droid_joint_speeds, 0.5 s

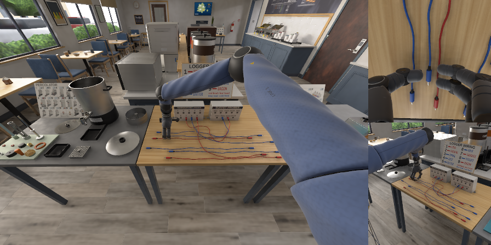R joints 101 2 -123 79 -58 17 -11, 824 123 21, -1 4 -100, -100 0 1, 25, tips 0 -24 158, 15 24 160, -15 24 160. Torso joints 685. Base. Camera 143 -2 710, 77 0 -64, 0 -100 0

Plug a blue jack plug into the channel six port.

[-0.03, -0.01, -0.01, -0.03, 0.01, 0.00, -0.02, 0.88, 0.000, 0.006, -0.003, 0.000, -0.011, -0.002, 0.000, -0.011, -0.002, 0.000, 0.000, 0.000, 0.000]
